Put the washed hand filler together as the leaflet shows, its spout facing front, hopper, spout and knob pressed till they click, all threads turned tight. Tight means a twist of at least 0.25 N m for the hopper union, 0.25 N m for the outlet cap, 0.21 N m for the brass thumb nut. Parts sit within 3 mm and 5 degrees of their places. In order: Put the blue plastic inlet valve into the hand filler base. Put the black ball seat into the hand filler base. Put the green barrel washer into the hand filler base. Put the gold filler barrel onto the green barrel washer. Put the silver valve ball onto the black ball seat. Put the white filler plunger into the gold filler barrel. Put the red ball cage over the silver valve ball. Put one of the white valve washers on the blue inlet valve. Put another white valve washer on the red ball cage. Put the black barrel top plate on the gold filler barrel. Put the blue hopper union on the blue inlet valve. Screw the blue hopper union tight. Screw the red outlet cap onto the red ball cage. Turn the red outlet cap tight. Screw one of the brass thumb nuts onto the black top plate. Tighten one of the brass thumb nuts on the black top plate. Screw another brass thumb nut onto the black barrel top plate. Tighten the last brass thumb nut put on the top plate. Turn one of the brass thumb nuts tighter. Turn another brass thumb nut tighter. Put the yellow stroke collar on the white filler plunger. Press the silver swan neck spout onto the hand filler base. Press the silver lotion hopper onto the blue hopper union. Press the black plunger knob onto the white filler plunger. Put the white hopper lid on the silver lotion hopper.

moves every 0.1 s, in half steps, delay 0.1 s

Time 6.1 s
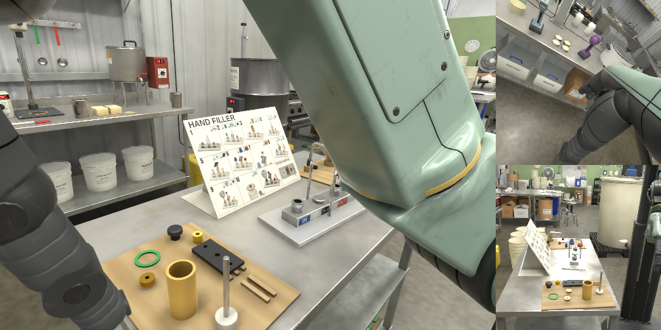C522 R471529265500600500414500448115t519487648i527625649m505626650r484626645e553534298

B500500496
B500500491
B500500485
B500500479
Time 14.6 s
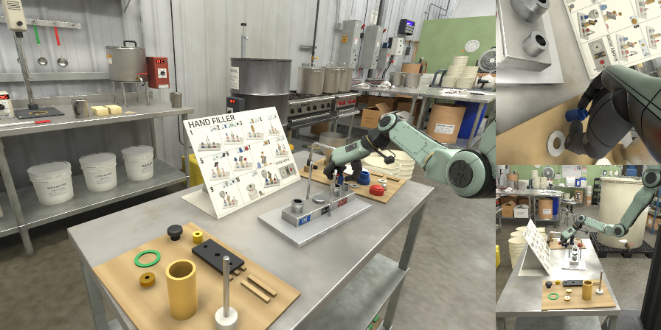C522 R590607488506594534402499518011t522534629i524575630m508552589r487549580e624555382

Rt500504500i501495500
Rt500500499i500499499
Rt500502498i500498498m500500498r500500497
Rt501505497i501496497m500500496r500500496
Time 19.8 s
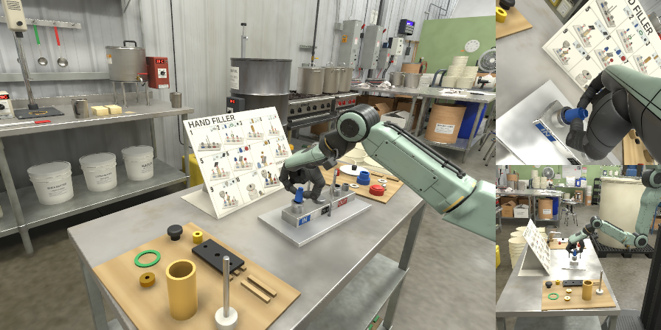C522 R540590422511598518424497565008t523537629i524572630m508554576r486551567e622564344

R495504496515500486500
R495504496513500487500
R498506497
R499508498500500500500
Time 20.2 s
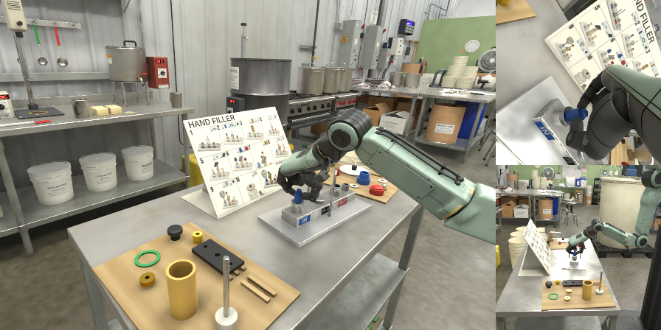C522 R540591422520594528424497565008t523537628i524572630m508554576r486551567e621564344

R500510500
R500510500
R500508500
hold
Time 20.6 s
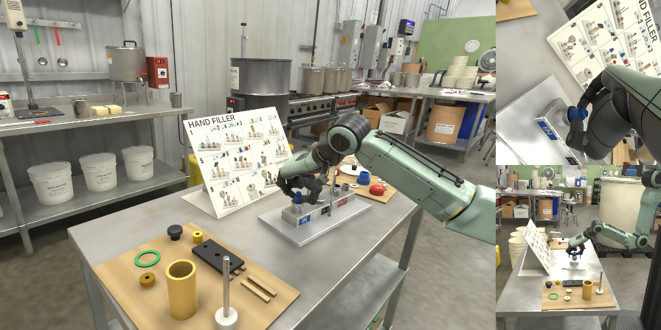C522 R540593422520594527424497565008t523537628i524572630m508554576r486551567e622564343

hold
hold
Rt500502499i500497499
Rt499500500i500499500
Rt500499500i500501500
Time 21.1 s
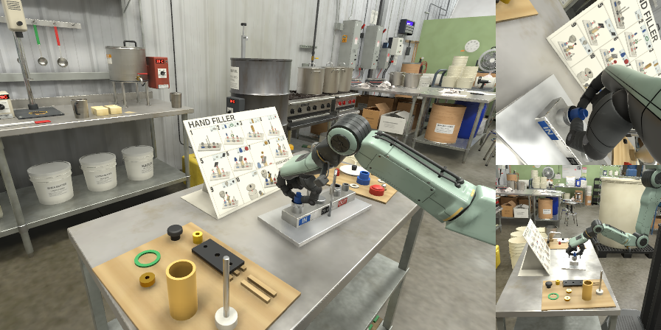C522 R540593422520594527424497565008t523537628i524572631m508554576r486551567e622564343

Rt500499500
Rt500499499i500501499
R500498500t500498500
R500494500t500494500i499505499m500500501r500500501
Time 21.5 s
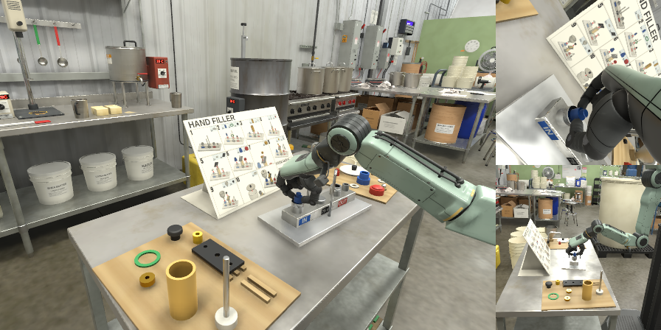C522 R540593422520594527424497565010t522535629i524574631m508554576r486551567e622564343

R500486500t500493501i499509500m500499506r500498506
R502468499t500496500i499507500m500500507r500497508
R502458499t501500500m500500507r500497508
R500470500t500502500m500500507r500499506
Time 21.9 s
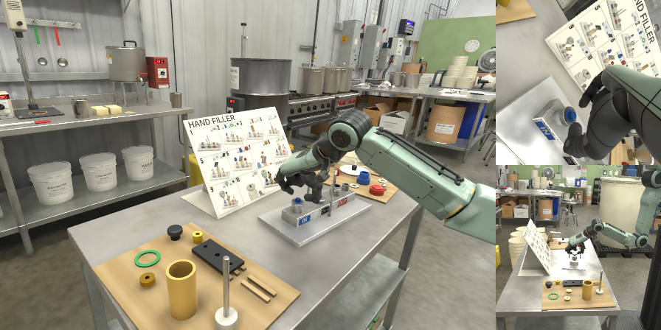C522 R540589422519594527424497565020t522528629i523582630m508553581r487549572e621564344

Rm500499506r500500504
Rm500499504r500501503
hold
R500496500t500498500i500502500r500500501
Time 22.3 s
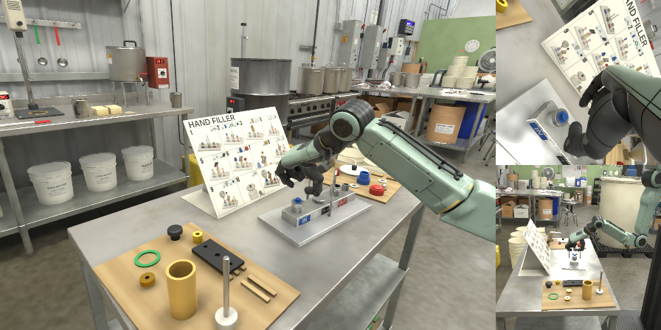C522 R540586422519594527424497565019t522530629i523583630m508553589r487548579e620564345

R500482504498502501500t500494500i499506500
R503464512499504503500t499491503i499508503
R506448526498506504500t495490509i497510509
R509436539495510503500t496490513i498510513
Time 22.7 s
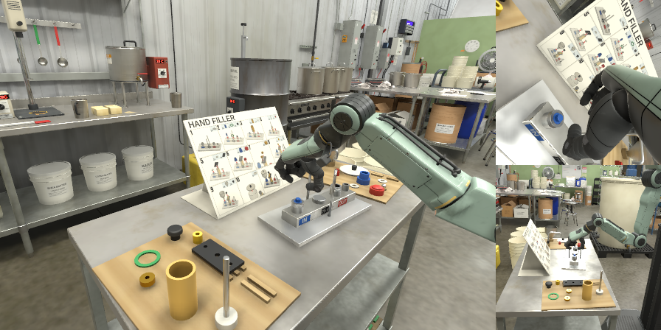C522 R540582423519595527425497566027t522525630i522588631m508553589r487548580e618564346

R512426548493514504500t499492514i499507514
R518422557494516506500t503492510i500508510
R525434569493520509500t503489506i500508505
R531454579492522510500t501489502i500511501
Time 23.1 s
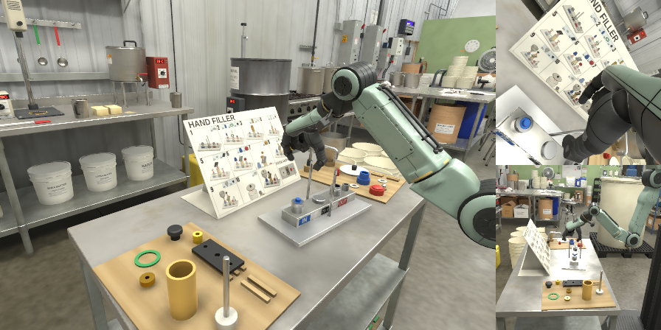C522 R543566433517596521432496573046t520512646i520601648m508553589r487548580e609562356

R539476589492524510500t500489500i500511500
R545492592493526511500t500489500i500511500
R551502590493526511500t499492500i500506500
R555504588495524512500
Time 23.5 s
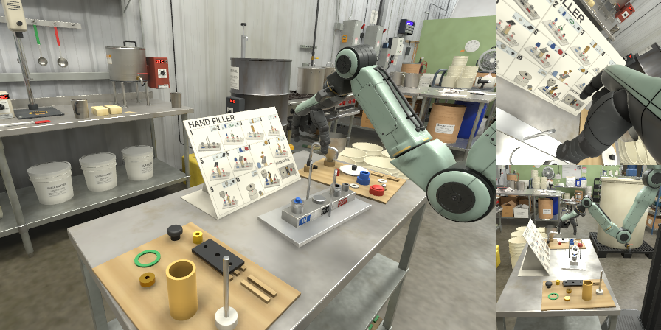C522 R549560449513598512444497583064t521500649i520614650m508553589r487548580e605558369

R560506585495524512500
R563506583495524512500
R566506580498522513500
R570506575498522513500
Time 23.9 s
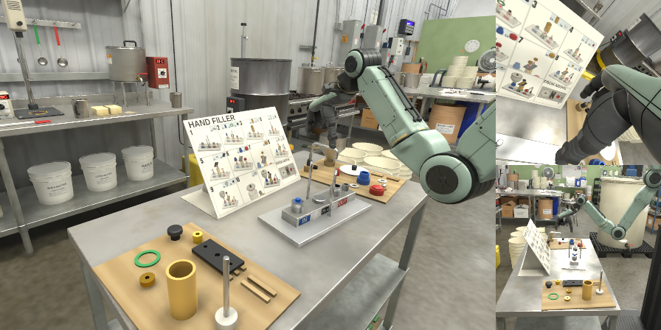C522 R562561468505600505461498592073t520494649i520618650m508553589r487548580e607555379

R573506573500522512500
R576510569500522512500
R572522562499520510500
R566538552501516509500
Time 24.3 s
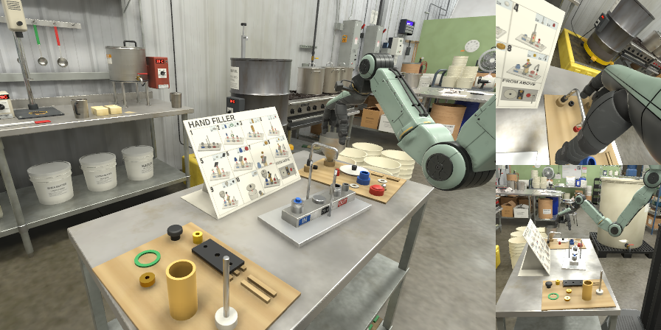C522 R579563487495600502479497598073t520494649i520618650m508553589r487548580e613552387

R543556533501510506500
R520566514
R504560502502502499500
R498546497
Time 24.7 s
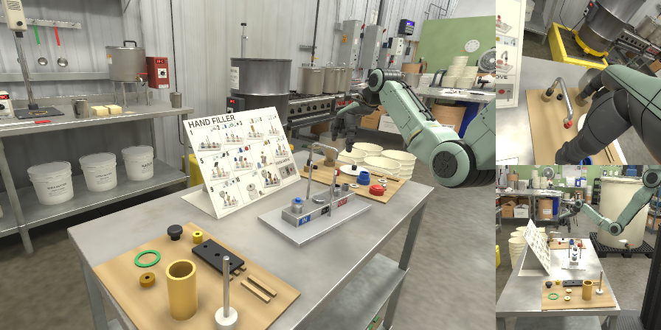C522 R589574495490600501487497599073t520494649i520618650m508553589r487548580e618552388

R496524498
hold
hold
hold
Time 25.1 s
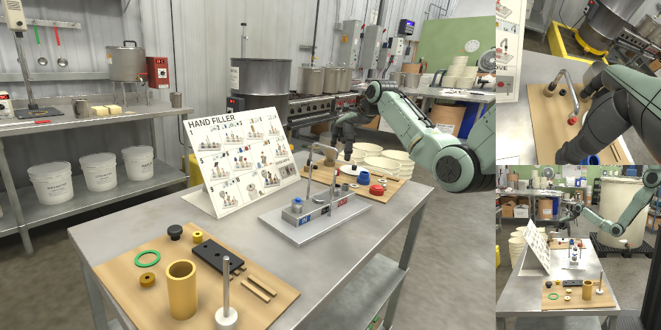C522 R589580495491600502488497599073t520494649i520618650m508553589r487548580e618553385

R493500492
R485500483
R479500476
R475498473501500502500
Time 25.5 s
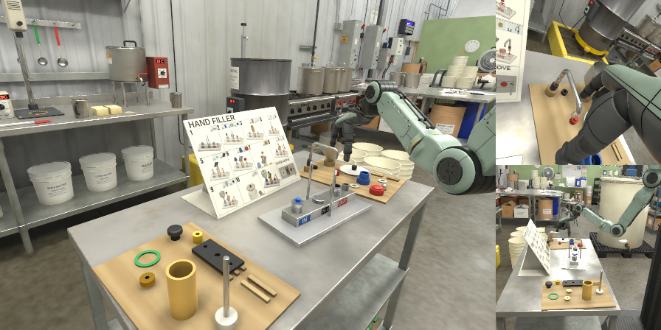C522 R587580493491600502488497599073t520494649i520618650m508553589r487548580e618554384

R467500468
R462500467500500500500
R460500472
R464502479
